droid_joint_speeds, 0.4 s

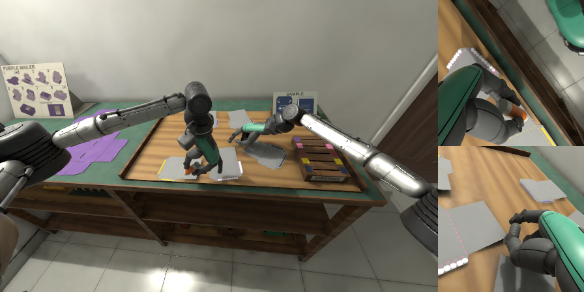R joints 84 9 -73 51 100 -53 -29, 629 99 784, -17 25 -95, 49 86 14, 0, tips 33 78 95, 29 110 122, 5 40 64, -10 38 59, -22 37 55. L joints 90 53 -76 112 82 -100 -21, 447 221 844, -13 65 -75, -14 74 66, 12, tips 15 -31 124, 21 -59 126, 4 -58 125, -16 -136 106, -15 -27 76. Torso joints 159. Base. Head 18 29. Camera 190 28 1205, 69 27 -67, 30 -95 -7

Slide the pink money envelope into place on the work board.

[-0.06, -0.04, 0.02, -0.07, 0.02, 0.02, -0.11, 1.00, 0.000, 0.000, 0.000, 0.000, 0.000, 0.000, 0.000, 0.000, 0.000, 0.000, 0.000, 0.000, 0.000, 0.000, 0.000, -0.03, 0.16, -0.14, 0.34, -0.34, 0.24, 0.17, 1.00, 0.000, 0.000, 0.000, 0.000, 0.000, 0.000, 0.000, 0.000, 0.000, 0.000, 0.000, 0.000, 0.000, 0.000, 0.000, -0.001, 0.000, 0.000, 0.000, 0.00, 0.00]
